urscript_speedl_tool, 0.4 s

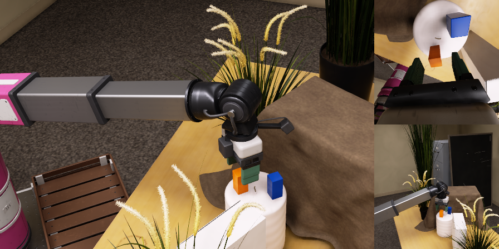R 50 884 939, 0 100 0, 38 0 -92, 62. Camera 1859, -5 62 78, 100 8 0

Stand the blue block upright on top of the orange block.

speedl(in_tool([0.111, 0.088, -0.028, 0.00, 0.01, 0.08]), a=5)
rq_move(87)
